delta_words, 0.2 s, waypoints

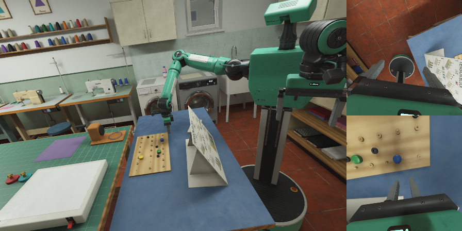R -108 610 1015, 1 100 0, -8 0 100, 29. L 340 258 417, 0 100 0, -86 0 50, 110. Base. Camera 1511, -5 44 90, 99 12 0

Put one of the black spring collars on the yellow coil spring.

R left 46 down 8 near 43 tipaway 0 L right 0 B500500500
